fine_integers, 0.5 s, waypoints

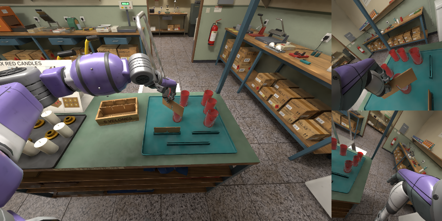R 400 -347 307, 0 0 -100, 100 0 0, 96, tips 15 -12 123, 21 106 124, 4 106 125, -13 107 122. L 524 140 167, 8 -3 -100, -91 40 -8, 0, tips 15 -40 124, 23 -52 125, 6 -53 124, -10 -42 56. Base. Camera 140 26 508, 66 23 -72, 32 -95 0
39985,-34682,30674,-22166,-22231,24,9600,1497,-1204,12306,2110,10565,12424,396,10633,12532,-1254,10668,12163,52368,14013,16710,-16961,25874,-1037,0,1450,-3969,12369,2322,-5192,12548,593,-5251,12432,-1004,-4214,5610,0,0,0

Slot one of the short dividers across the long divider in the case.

39986,-34690,30672,-22172,-22233,41,9600,1492,-1200,12307,2113,10562,12425,393,10631,12533,-1256,10666,12164,54222,28838,16782,-8499,29966,-1267,3,1671,-6073,11468,2111,-4066,12101,593,-4452,12033,-1004,-4314,5610,-20,21,3
